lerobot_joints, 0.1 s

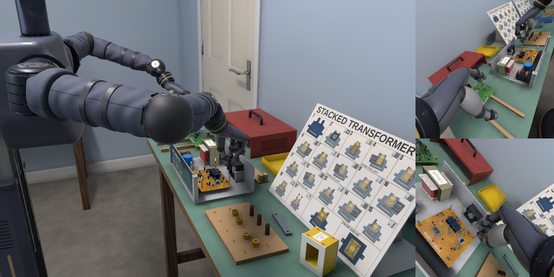R joints 86 43 -100 110 52 -54 56, 543 -102 923, -1 0 -100, 91 42 -1, 3, tips 15 36 124, 24 54 126, 6 55 125, -10 42 58, -22 41 52. L joints 99 83 -117 109 125 -33 -24, 468 299 953, -8 -39 -92, -86 50 -14, 86, tips 15 4 124, 24 -97 125, 6 -97 125, -10 -40 66, -22 -39 59. Torso joints 706. Base. Camera 244 -1077 1397, 22 90 -37, 97 -24 -2
{"right_j1.pos": 85.6, "right_j2.pos": 42.7, "right_j3.pos": -100.5, "right_j4.pos": 109.9, "right_j5.pos": 51.9, "right_j6.pos": -54.0, "right_j7.pos": 56.2, "right_grip.pos": 3, "right_thumb_x.pos": 15.0, "right_thumb_y.pos": 36.4, "right_thumb_z.pos": 124.1, "right_index_x.pos": 24.3, "right_index_y.pos": 53.6, "right_index_z.pos": 125.9, "right_middle_x.pos": 6.3, "right_middle_y.pos": 54.5, "right_middle_z.pos": 125.4, "right_ring_x.pos": -9.8, "right_ring_y.pos": 41.5, "right_ring_z.pos": 57.9, "right_little_x.pos": -21.6, "right_little_y.pos": 41.4, "right_little_z.pos": 52.3, "left_j1.pos": 99.3, "left_j2.pos": 83.3, "left_j3.pos": -117.3, "left_j4.pos": 109.1, "left_j5.pos": 124.5, "left_j6.pos": -32.7, "left_j7.pos": -24.0, "left_grip.pos": 89, "left_thumb_x.pos": 14.9, "left_thumb_y.pos": 3.7, "left_thumb_z.pos": 124.0, "left_index_x.pos": 24.0, "left_index_y.pos": -97.2, "left_index_z.pos": 125.4, "left_middle_x.pos": 6.2, "left_middle_y.pos": -97.0, "left_middle_z.pos": 125.3, "left_ring_x.pos": -10.1, "left_ring_y.pos": -40.1, "left_ring_z.pos": 66.1, "left_little_x.pos": -21.7, "left_little_y.pos": -38.8, "left_little_z.pos": 59.2, "t1.pos": 706.4, "forward.pos": 0.0, "left.pos": 0.0, "turn_left.pos": 0.0}

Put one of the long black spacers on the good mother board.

{"right_j1.pos": 84.4, "right_j2.pos": 33.6, "right_j3.pos": -99.0, "right_j4.pos": 108.0, "right_j5.pos": 49.1, "right_j6.pos": -59.0, "right_j7.pos": 62.6, "right_grip.pos": 0, "right_thumb_x.pos": 15.7, "right_thumb_y.pos": 43.1, "right_thumb_z.pos": 121.9, "right_index_x.pos": 23.1, "right_index_y.pos": 49.2, "right_index_z.pos": 124.4, "right_middle_x.pos": 6.1, "right_middle_y.pos": 51.0, "right_middle_z.pos": 124.0, "right_ring_x.pos": -10.0, "right_ring_y.pos": 41.0, "right_ring_z.pos": 58.7, "right_little_x.pos": -20.8, "right_little_y.pos": 40.7, "right_little_z.pos": 52.7, "left_j1.pos": 99.2, "left_j2.pos": 83.3, "left_j3.pos": -117.3, "left_j4.pos": 109.1, "left_j5.pos": 124.7, "left_j6.pos": -32.7, "left_j7.pos": -24.2, "left_grip.pos": 89, "left_thumb_x.pos": 15.0, "left_thumb_y.pos": 3.9, "left_thumb_z.pos": 123.9, "left_index_x.pos": 23.9, "left_index_y.pos": -96.8, "left_index_z.pos": 125.1, "left_middle_x.pos": 6.2, "left_middle_y.pos": -97.0, "left_middle_z.pos": 125.1, "left_ring_x.pos": -10.2, "left_ring_y.pos": -40.3, "left_ring_z.pos": 65.6, "left_little_x.pos": -21.4, "left_little_y.pos": -38.8, "left_little_z.pos": 59.2, "t1.pos": 706.6, "forward.pos": 0.0, "left.pos": 0.0, "turn_left.pos": 0.0}
